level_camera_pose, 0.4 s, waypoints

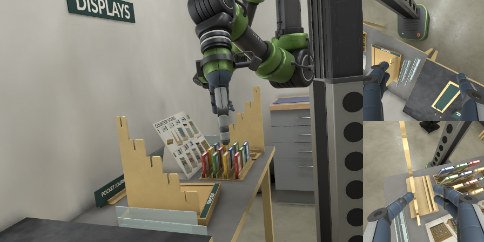R 237 247 1773, 42 78 -47, -58 -16 -80, 38, tips 0 -28 146, 12 27 147, -12 27 147. L 73 117 676, 2 97 26, -8 26 -96, 126, tips 0 75 145, 12 -74 147, -12 -74 147. Base. Camera 504, -2 16 99, 99 11 0
R559562693542578453442484420038t500500500i500500500m500500500 L518529419502597526492526404126t500500500i500500500m500500500 B500500500

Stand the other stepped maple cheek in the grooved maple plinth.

R565564698561570463450497413038t500501500i500499500m500499500
